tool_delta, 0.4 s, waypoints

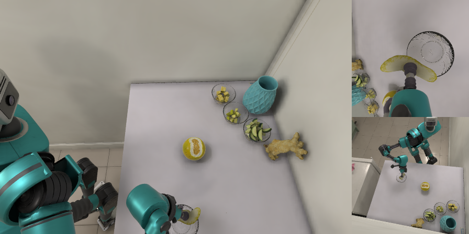R 26 637 41, 53 85 -8, -76 42 -50, 0. Camera 737, 0 86 51, 100 0 0

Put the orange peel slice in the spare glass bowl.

R519514502501504502500
